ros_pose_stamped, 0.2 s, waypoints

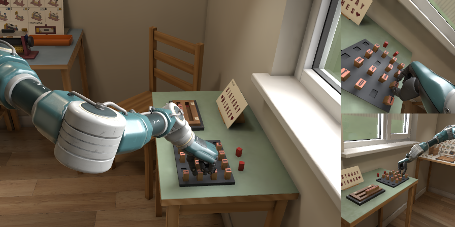R 455 -467 42, 1 0 -100, 77 -64 0, 5, tips 15 31 125, 16 59 126, 6 43 74, -10 40 66, -21 39 59. Base. Camera -125 -894 687, 61 59 -53, 71 -71 3
pose: {position: {x: 0.4555, y: -0.4668, z: 0.0420}, orientation: {x: 0.905, y: 0.425, z: 0.004, w: 0.000}}
gripper: {position: 0.0049}
thumb: {thumb_x: 0.0148, thumb_y: 0.0312, thumb_z: 0.1246}
index: {index_x: 0.0159, index_y: 0.0589, index_z: 0.1261}
middle: {middle_x: 0.0065, middle_y: 0.0432, middle_z: 0.0743}
ring: {ring_x: -0.0102, ring_y: 0.0405, ring_z: 0.0660}
little: {little_x: -0.0212, little_y: 0.0393, little_z: 0.0594}
base: {forward: 0.0000, left: 0.0000, turn_left: 0.000}

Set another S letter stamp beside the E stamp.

pose: {position: {x: 0.4558, y: -0.4670, z: 0.0461}, orientation: {x: 0.905, y: 0.425, z: 0.004, w: 0.000}}
gripper: {position: 0.0000}
thumb: {thumb_x: 0.0159, thumb_y: 0.0402, thumb_z: 0.1216}
index: {index_x: 0.0168, index_y: 0.0505, index_z: 0.1234}
middle: {middle_x: 0.0067, middle_y: 0.0432, middle_z: 0.0715}
ring: {ring_x: -0.0102, ring_y: 0.0405, ring_z: 0.0630}
little: {little_x: -0.0212, little_y: 0.0393, little_z: 0.0574}
base: {forward: 0.0001, left: 0.0001, turn_left: 0.000}
